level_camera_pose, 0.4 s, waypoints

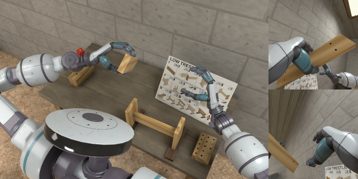R 225 826 734, -80 -3 60, 38 -80 47, 90, tips 22 3 153, 30 113 155, 6 113 155. L -63 710 750, 87 35 -35, -50 65 -58, 65, tips 22 -14 153, 30 -99 154, 6 -100 155. Base. Camera 1222, -3 77 64, 100 4 0
R556707434420497560538420547090t500500500i500500500m500500500 L484678437587535465450565442065t500500500i500500500m500500500 B500500500

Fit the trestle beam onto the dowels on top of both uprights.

R557705434419497559538421549090i500499500 L486678438587532463451566442050t503446484i500537491m501521494
